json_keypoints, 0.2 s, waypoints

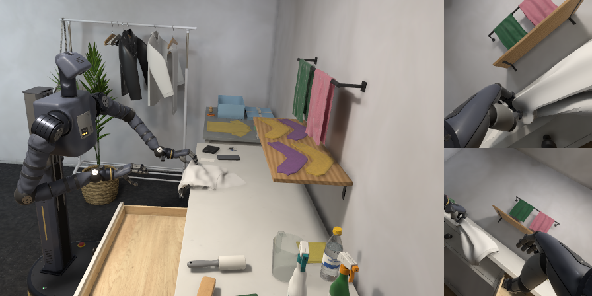R 382 15 203, 71 36 -61, 54 28 80, 70, tips 15 4 125, 21 89 125, 3 89 125, -13 90 122, -27 92 108. L 567 432 132, 71 12 -70, -69 -11 -72, 0, tips 16 -47 121, 21 -61 127, 5 -57 125, -13 -50 122, -28 -53 109. Base. Camera 1025 -1652 1042, -13 93 -35, 99 16 6
{"right": {"points": [296.8, -28.1, 275.7, 357.8, 2.0, 167.1, 406.4, 27.1, 238.9], "thumb": [14.9, 4.1, 124.8], "index": [21.3, 89.4, 125.4], "middle": [3.5, 89.4, 125.3], "ring": [-13.0, 90.0, 121.8], "little": [-27.4, 92.2, 108.1]}, "left": {"points": [482.4, 418.2, 215.6, 560.1, 431.3, 124.6, 573.9, 433.5, 138.9], "thumb": [15.7, -47.3, 120.7], "index": [21.4, -60.9, 126.6], "middle": [5.2, -56.9, 124.7], "ring": [-12.5, -50.3, 121.7], "little": [-27.6, -52.9, 109.1]}, "base": [0.0, 0.0, 0.000]}

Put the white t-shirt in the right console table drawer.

{"right": {"points": [300.9, -20.0, 273.8, 361.6, 10.4, 164.8, 410.7, 35.6, 237.3], "thumb": [15.0, 4.5, 124.8], "index": [21.3, 89.6, 125.4], "middle": [4.5, 90.4, 125.3], "ring": [-13.0, 90.2, 121.8], "little": [-27.3, 92.3, 108.3]}, "left": {"points": [482.5, 418.2, 215.5, 560.3, 431.4, 124.6, 574.1, 433.6, 138.9], "thumb": [21.4, -79.5, 99.5], "index": [19.5, -30.8, 112.3], "middle": [5.0, -44.4, 118.7], "ring": [-12.6, -50.7, 121.7], "little": [-27.6, -53.3, 109.1]}}
